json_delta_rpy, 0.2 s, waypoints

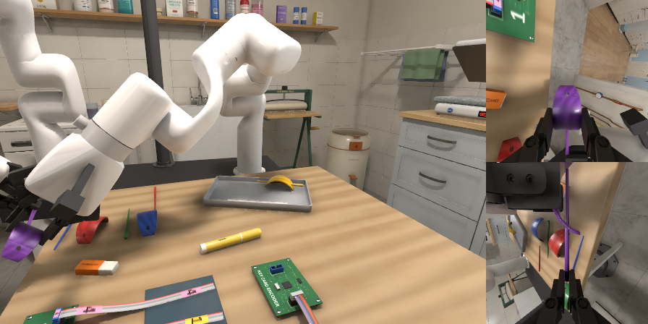R 496 -203 84, -17 69 -71, 20 -68 -71, 6. L 589 -140 90, 18 -68 -71, 19 -68 71, 39. Camera 1013 92 309, -93 21 -32, 22 98 0

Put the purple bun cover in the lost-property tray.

{"right": {"position": {"x": 17.6, "y": 5.4, "z": 0.0}, "rotation": {"roll": 0.1, "pitch": -0.1, "yaw": -0.1}, "grip": 0.00}, "left": {"position": {"x": 0.0, "y": 0.1, "z": 0.1}, "grip": 0.00}}
